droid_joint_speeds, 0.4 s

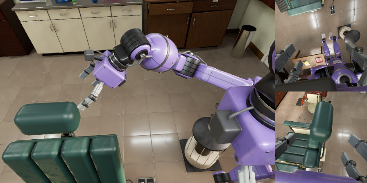R joints 114 58 -36 74 -120 87 37, 817 -186 1321, 74 9 -67, 0 -99 -14, 128. L joints 169 62 -95 78 -45 115 -124, 478 97 1416, 0 0 -100, 0 -100 0, 128. Torso joints 421. Camera 641 208 1746, -1 -68 -74, -100 5 -3

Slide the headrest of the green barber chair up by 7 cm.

done
